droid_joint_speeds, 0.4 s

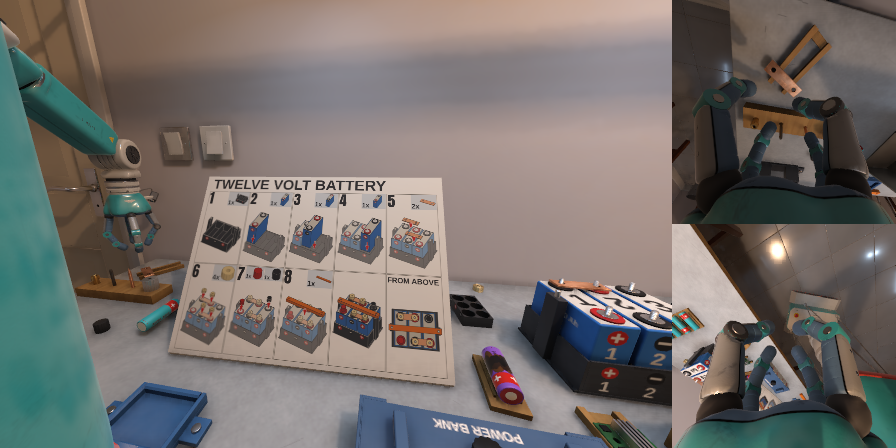R joints 98 97 -80 122 112 -91 -100, 349 -375 284, 0 0 -100, -82 58 0, 31, tips 0 -23 124, 22 0 123, 0 22 123, -22 0 123. L joints 89 115 -140 64 -46 58 -52, 153 803 97, 0 0 -100, 100 5 0, 30, tips 0 21 123, 46 0 123, 0 -22 123, -46 0 123. Torso joints 440. Base. Head 46 14. Camera 141 67 283, 67 70 -25, 72 -70 0

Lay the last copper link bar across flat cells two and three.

[0.00, 0.00, 0.00, 0.01, 0.00, 0.01, 0.00, 0.76, 0.000, 0.000, 0.000, 0.000, 0.000, 0.000, 0.000, 0.000, 0.000, 0.000, 0.000, 0.000, -0.74, -0.47, -0.05, -0.26, 1.01, -0.29, -0.50, 0.77, 0.000, 0.000, 0.000, 0.000, 0.000, 0.000, 0.000, 0.000, 0.000, 0.000, 0.000, 0.000, 0.003, 0.000, 0.000, 0.000, 0.00, 0.00]
